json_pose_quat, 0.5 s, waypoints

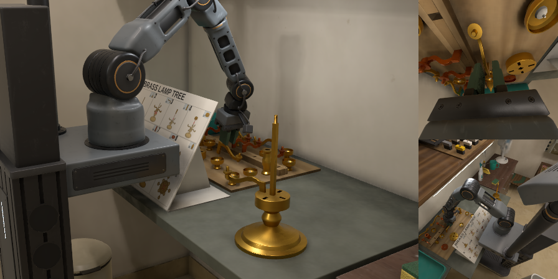R 499 147 77, -2 29 -96, -100 -4 0, 18. Base. Camera -419 -1150 533, 53 80 -28, 84 -55 1
{"arm": {"position": [0.499, 0.147, 0.077], "rotation": [0.101, -0.714, 0.685, 0.108], "gripper": 0.018}, "base": [0.000, 0.000, 0.000]}

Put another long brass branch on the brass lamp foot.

{"arm": {"position": [0.509, 0.157, 0.040], "rotation": [0.099, -0.716, 0.682, 0.112]}}
